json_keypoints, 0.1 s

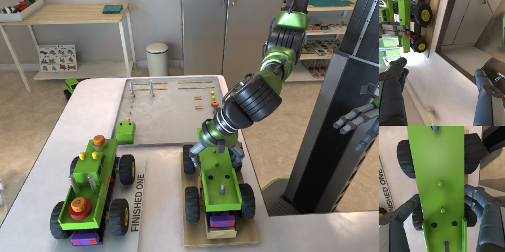R 599 -57 1045, -11 -13 -99, -82 58 2, 80, tips 0 -49 145, 12 49 147, -12 48 147. L 298 141 1100, 65 -24 -72, -68 25 -69, 126, tips 0 75 145, 12 -74 147, -12 -74 147. Base. Camera 965 287 1567, -49 -61 -63, -78 63 0
{"right": {"points": [612.0, -41.4, 1163.6, 639.7, -85.7, 1044.5, 558.0, -27.7, 1046.1], "thumb": [0.0, -48.7, 145.0], "index": [11.5, 48.6, 146.8], "middle": [-11.5, 48.5, 146.6]}, "left": {"points": [219.9, 169.9, 1186.2, 248.8, 159.5, 1049.1, 347.6, 123.5, 1150.6], "thumb": [0.0, 75.2, 145.4], "index": [11.5, -74.1, 146.5], "middle": [-11.5, -74.1, 146.5]}, "base": [0.0, 0.0, 0.000]}

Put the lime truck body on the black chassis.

{"right": {"points": [611.9, -45.4, 1183.1, 641.9, -90.8, 1064.2, 557.0, -30.6, 1065.4], "thumb": [0.0, -48.7, 145.5], "index": [11.5, 48.7, 146.8], "middle": [-11.5, 48.1, 146.6]}, "left": {"points": [219.7, 170.0, 1186.2, 248.7, 159.5, 1049.2, 347.4, 123.5, 1150.7]}, "base": [0.1, -0.1, -0.001]}
